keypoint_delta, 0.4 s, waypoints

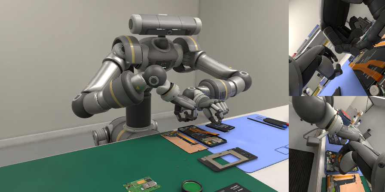R 147 266 739, 9 99 9, 100 -9 0, 0, tips 14 34 90, 16 44 92, 5 36 61, -8 34 54, -18 33 49. L 248 254 691, 35 67 -66, -11 73 68, 2, tips 15 -29 91, 15 -50 91, 5 -37 63, -8 -33 55, -18 -33 50. Camera 298, 0 23 97, 100 0 0

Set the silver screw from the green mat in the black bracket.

R502513498500500500500500500t500501500i500500499m500500501r500500500l500499501 L501500501499500498498500498t500501500i500500500m500500500r500500500l499500500
